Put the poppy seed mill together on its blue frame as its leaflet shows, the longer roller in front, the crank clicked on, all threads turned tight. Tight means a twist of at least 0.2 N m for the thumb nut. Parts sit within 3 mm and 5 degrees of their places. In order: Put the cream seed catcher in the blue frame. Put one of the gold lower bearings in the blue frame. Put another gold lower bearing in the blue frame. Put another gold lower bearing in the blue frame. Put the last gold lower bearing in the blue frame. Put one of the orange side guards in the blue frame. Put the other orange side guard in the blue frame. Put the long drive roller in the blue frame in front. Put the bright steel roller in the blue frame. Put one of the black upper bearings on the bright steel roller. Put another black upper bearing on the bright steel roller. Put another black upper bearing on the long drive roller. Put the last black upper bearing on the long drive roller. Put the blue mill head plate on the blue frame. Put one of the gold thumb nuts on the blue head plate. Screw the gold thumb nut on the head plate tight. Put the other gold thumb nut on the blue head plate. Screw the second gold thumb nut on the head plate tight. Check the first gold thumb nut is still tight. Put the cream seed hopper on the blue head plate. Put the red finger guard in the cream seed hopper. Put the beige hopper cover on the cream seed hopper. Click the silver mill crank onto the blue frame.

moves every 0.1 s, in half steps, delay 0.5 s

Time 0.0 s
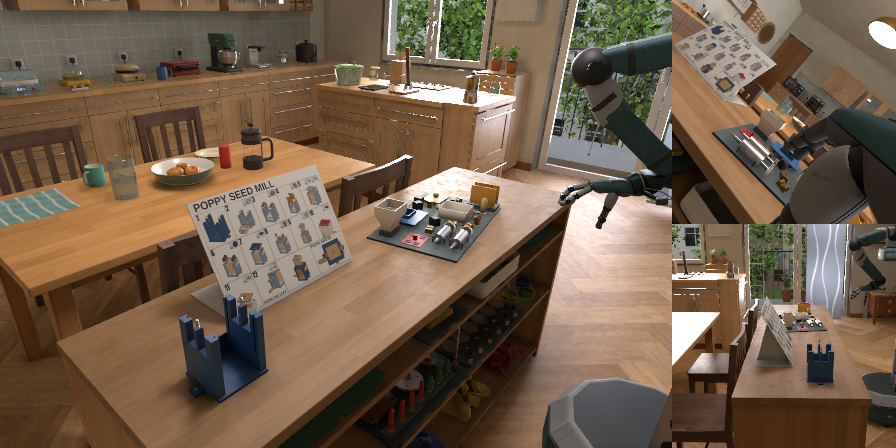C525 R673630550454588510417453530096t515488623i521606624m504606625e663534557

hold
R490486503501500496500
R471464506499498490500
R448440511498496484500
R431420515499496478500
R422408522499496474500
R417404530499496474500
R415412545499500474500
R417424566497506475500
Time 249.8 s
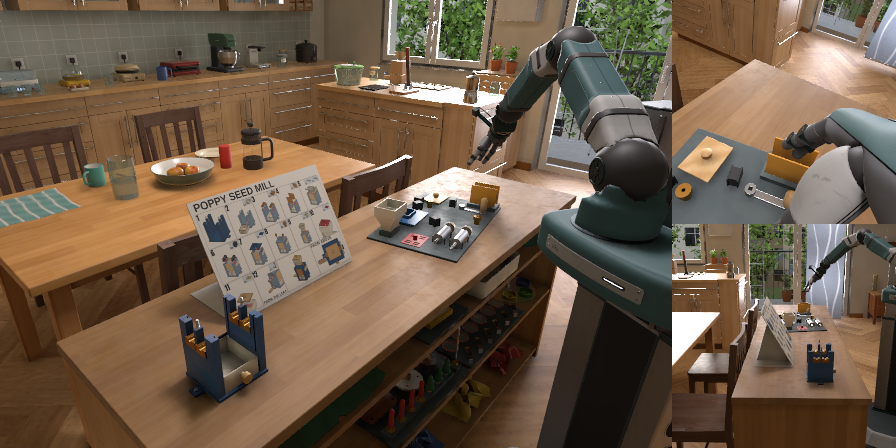C525 R619615625455588517560515579096t515488623i524605624m506606625e627521515

R496500499 B500500555
B500500564
B500500570
B500500571
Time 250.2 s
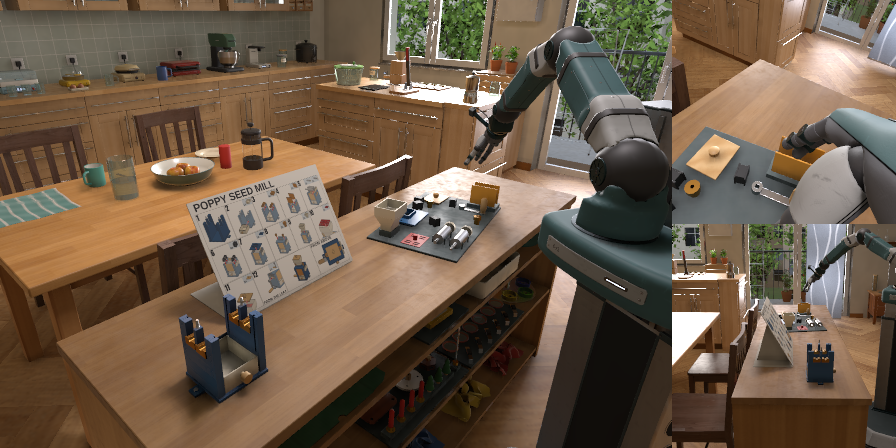C525 R614615624455588516557515580096t515488623i524606624m506606625e626521515

B500500569
B500500564
B500500556
B500500544
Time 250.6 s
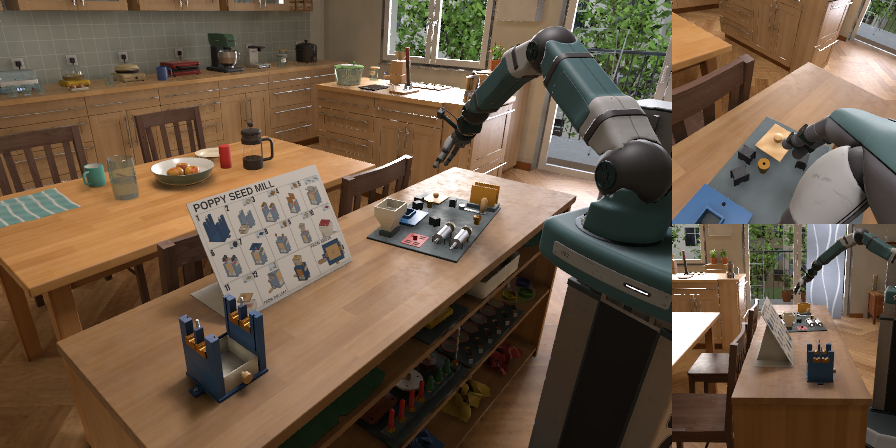C525 R583615616453588507542515589096t515488623i524606624m506606625e615521511

B500500531
R502500500 B500500516
R504500501 B496500504
B485500500
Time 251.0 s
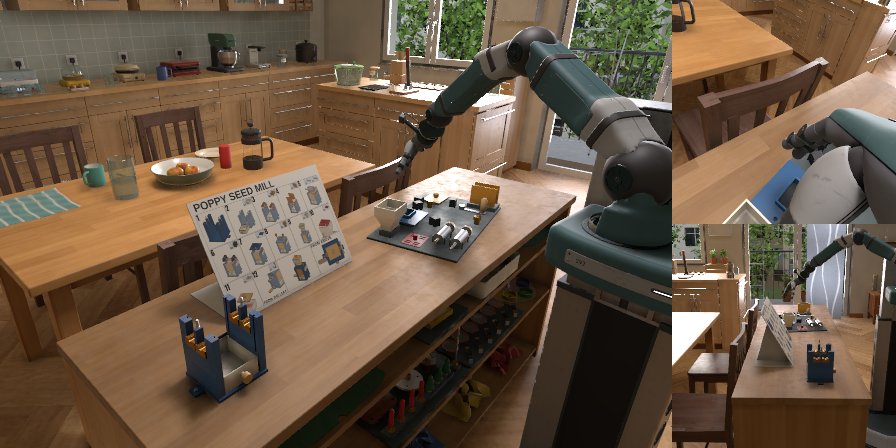C525 R549615601452588498523515596096t515488623i524606624m506606625e602521505

B471500502
R501500504 B458500503
B449500504
B443500505
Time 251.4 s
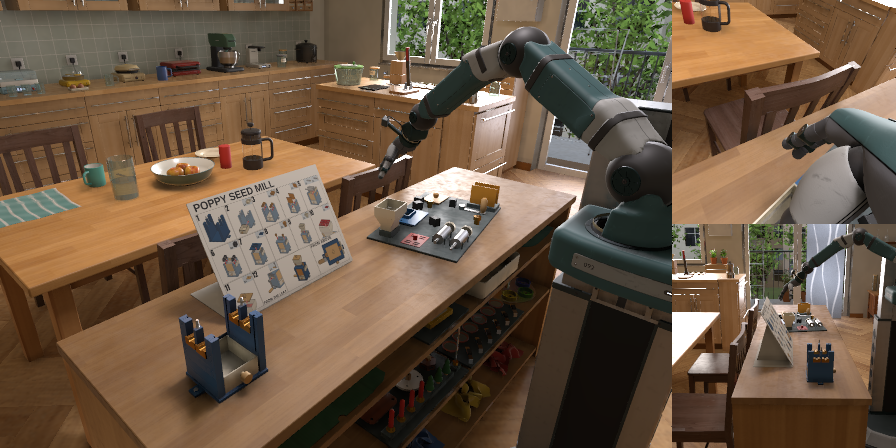C525 R538615593453588494516515598096t515488623i524606624m506606625e596521500

B441500506
B442500506
B448500506
B457500505
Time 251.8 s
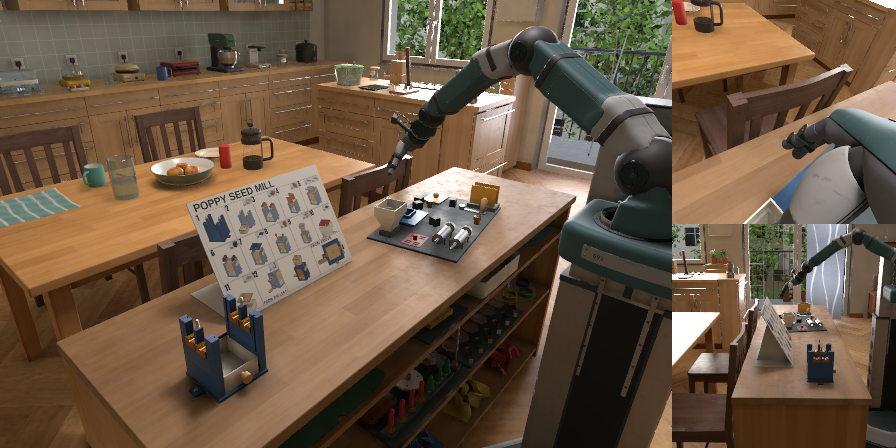C525 R547615603453588494515515598096t515488623i524606624m506606625e604521508

B469500503
B483500501
B495500497
B501500485
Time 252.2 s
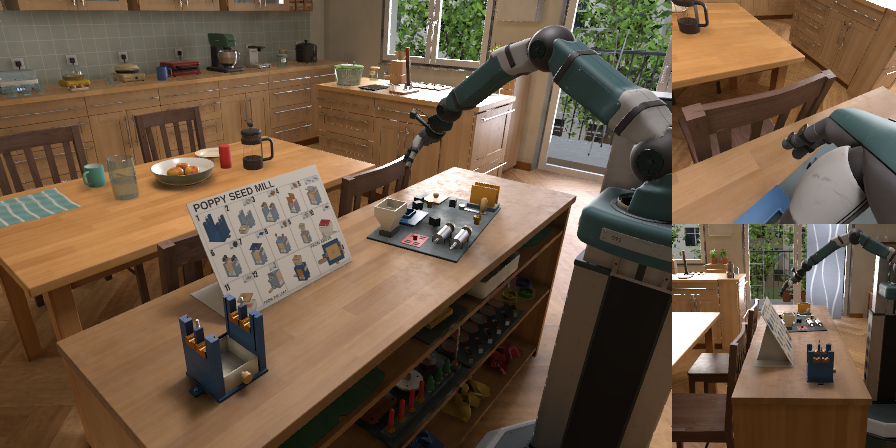C525 R562615620453588493514515598096t515488623i524606624m506606625e621521526

B501500468
R506500503 B500500453
R505500505 B500500442
B500500435
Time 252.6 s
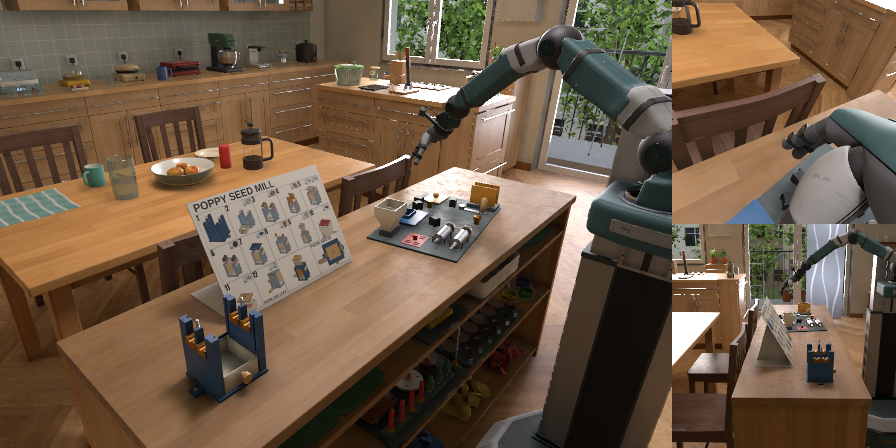C525 R569615628453588492513516598096t515488623i524606624m506606625e630521536

B500500431
R502500500 B501500431
B501500435
B500500444
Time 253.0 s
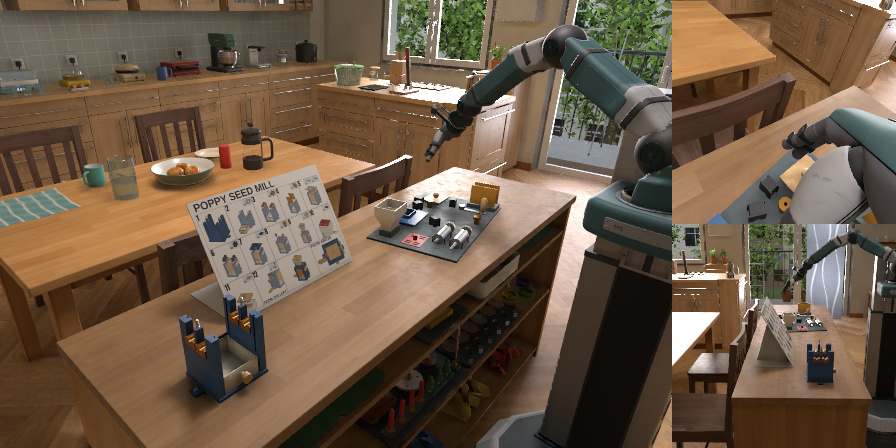C525 R585615638452588497523515596096t515488623i524606624m506606625e635521540

R498500498 B500500456
B500500471
R498500500 B500500487
R496498499
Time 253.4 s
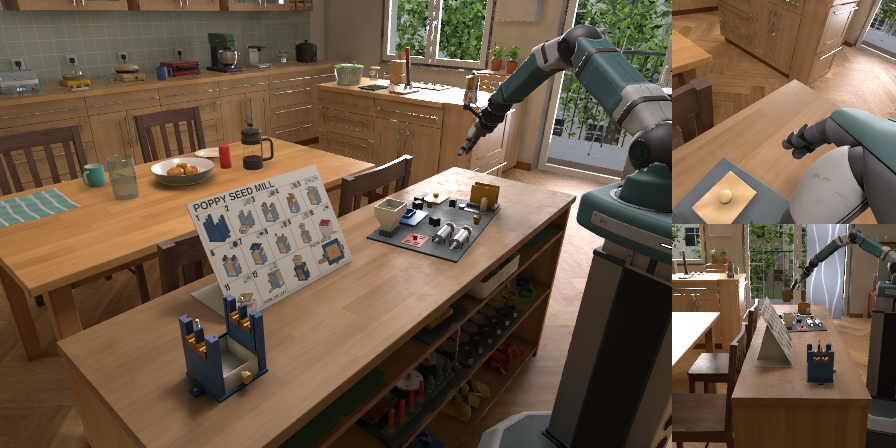C525 R619615654453588507543515589096t515488623i524606624m506606625e647521547

hold
hold
hold
R500500500
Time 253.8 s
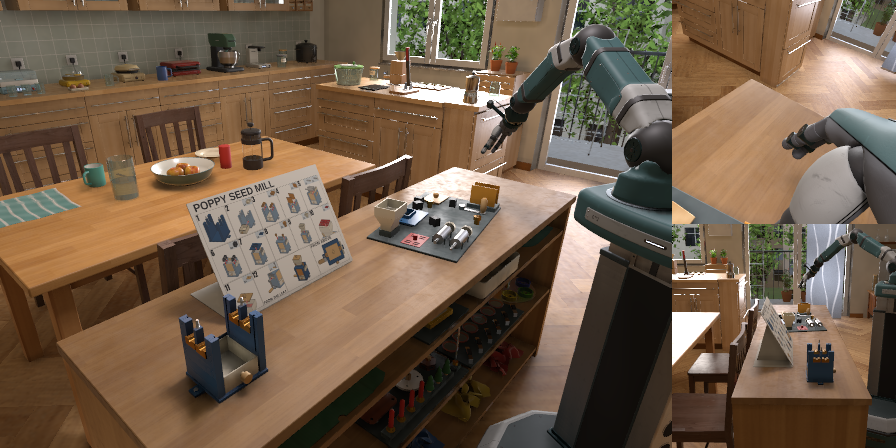C525 R639615659454588513553515583096t515488623i524606624m506606625e656521550

hold
hold
hold
R500522500t500512502i500493501m500493500
R500544500t500517502i500488501m500488500
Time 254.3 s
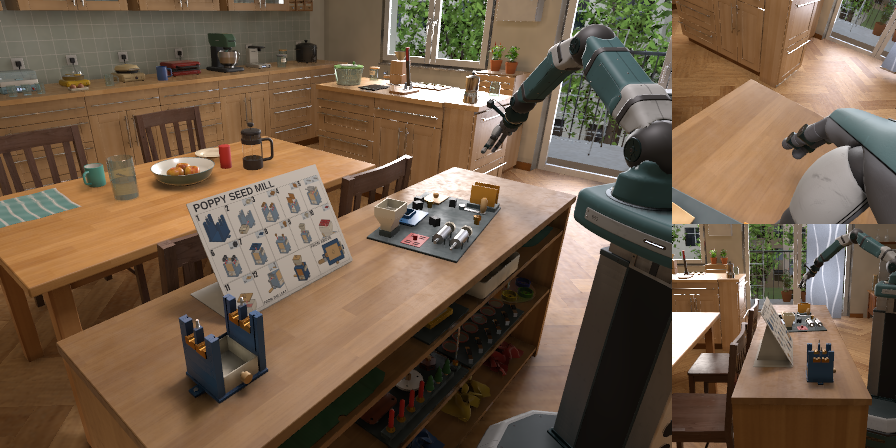C525 R639615659454588513553515584096t515488623i524606624m506606625e656521550

R500562500t500515501i500487500m500488500
R500568500t500511500i500489500m500488500
R500558500t500511500i500488500m500488500
R502542500t500513500i500488500m500488500
R502522498t500512500i500489500m500488500
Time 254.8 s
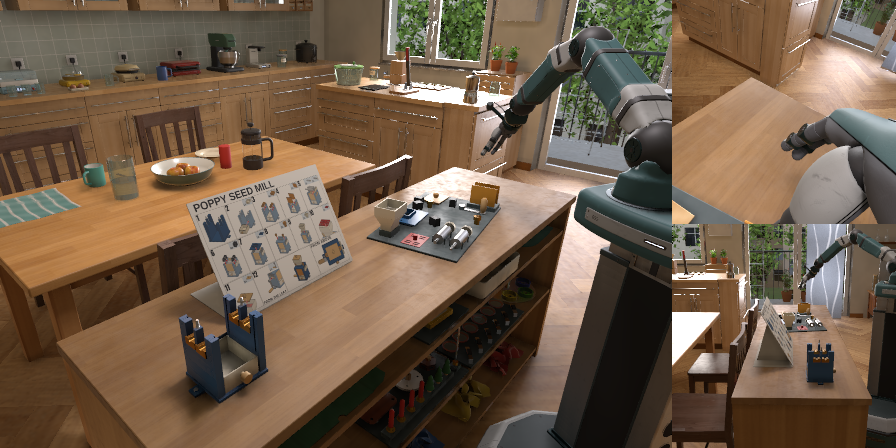C525 R638618659454588513553515584092t515494624i524600626m506602625e656522551

R502508498t500509500i500488500m500488500
Rt500509500i500488500m500488500
Rt500509500i500489500m500488500
R498500500t501509498i500495499m500495499
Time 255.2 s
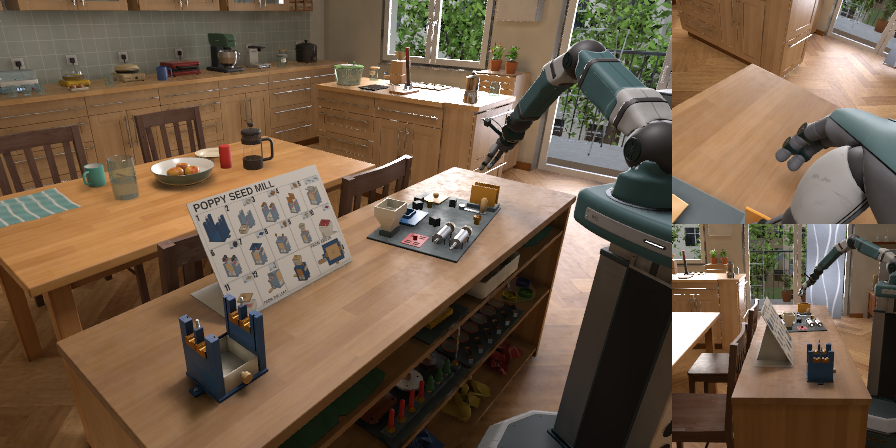C525 R638631659454588513553515584059t515511625i524584626m506586625e656529555

Rt500504500i500497500m500496500
Rt501509497i500494498m500495498
Rt500500501i500499500m500498500
Rt501509497i499495499m500495498
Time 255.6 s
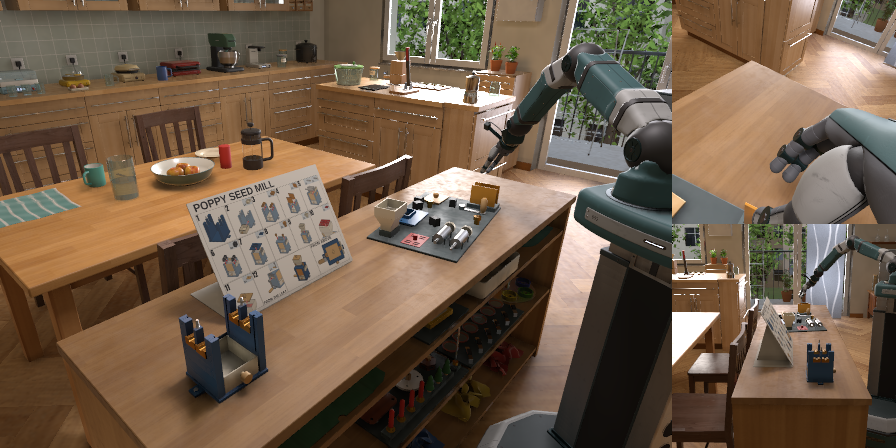C525 R639633659454588513553515584032t515523625i524569626m506571626e656531556

Rt499496501i500503501m500501501
hold
Ri501503501
hold
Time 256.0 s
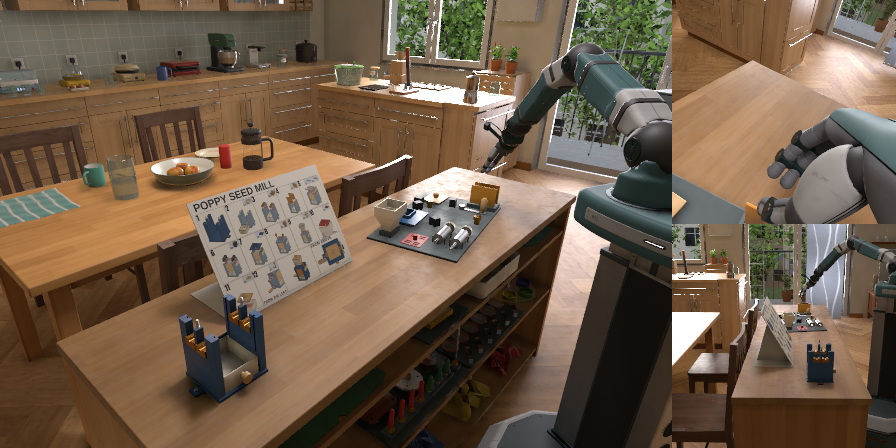C525 R638633659454588513553515584015t516533623i524562624m506564624e656531556

R500502498
R503522492
R506544485
R506554487
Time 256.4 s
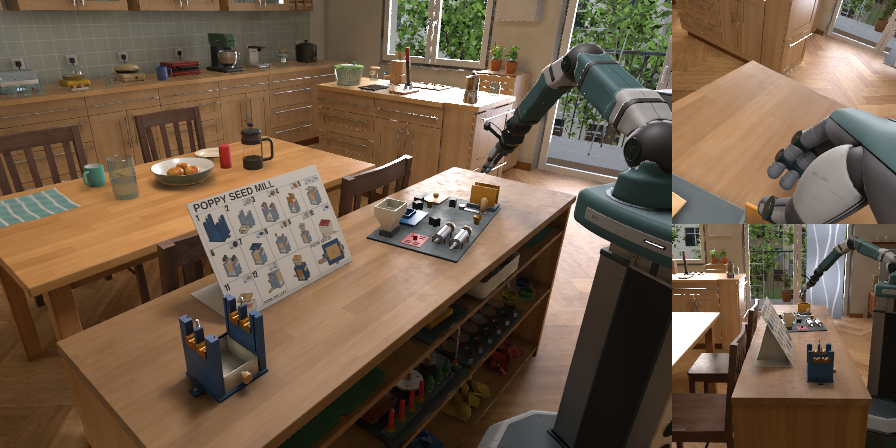C525 R638633659454588513553515584019t515530624i523564625m506564625e656531556

R503552492498500500500
R503542496
R502530498
R500516498
hold
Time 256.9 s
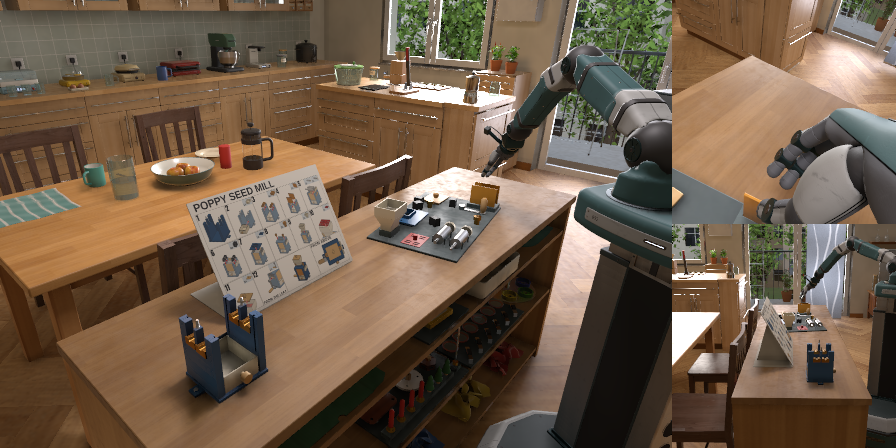C525 R639638657454588513553515584020t515529624i524564626m506564625e656533556

R500500500
hold
hold
hold
